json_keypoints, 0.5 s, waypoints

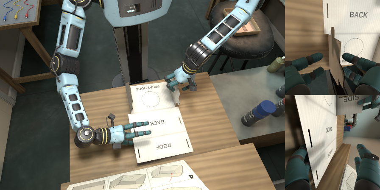R 578 -170 72, 13 90 -43, 6 42 91, 112, tips 19 -66 131, 19 66 131, -19 66 131, -19 -66 131. L 436 54 93, -2 -24 -97, -14 -96 24, 38, tips 19 27 112, 19 -27 111, -19 -27 111, -19 27 112. Base. Camera 785 -223 801, -45 15 -88, 33 94 -1
{"right": {"points": [562.6, -277.3, 123.2, 574.1, -197.5, 12.6, 581.6, -142.0, 131.8], "thumb": [18.6, -65.8, 131.4], "index": [18.6, 65.9, 131.1], "middle": [-18.6, 66.2, 131.4], "ring": [-18.6, -66.1, 131.4]}, "left": {"points": [438.6, 82.9, 209.4, 432.1, 26.3, 99.8, 439.9, 82.2, 85.9], "thumb": [18.6, 27.3, 111.5], "index": [18.6, -27.1, 111.4], "middle": [-18.6, -27.1, 111.4], "ring": [-18.6, 27.4, 111.8]}, "base": [0.0, 0.0, 0.000]}

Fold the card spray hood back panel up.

{"right": {"points": [562.4, -277.2, 123.9, 573.9, -198.1, 12.7, 581.9, -141.9, 131.6], "thumb": [18.6, -65.5, 131.0], "index": [18.6, 65.5, 131.4], "middle": [-18.6, 65.4, 131.3], "ring": [-18.6, -65.3, 131.3]}, "left": {"points": [439.5, 95.5, 205.7, 431.0, 30.1, 101.4, 438.5, 84.3, 82.8], "thumb": [18.6, 27.2, 111.1], "index": [18.6, -28.3, 111.6], "middle": [-18.6, -27.9, 111.5], "ring": [-18.6, 28.0, 111.1]}, "base": [0.1, -0.3, 0.000]}
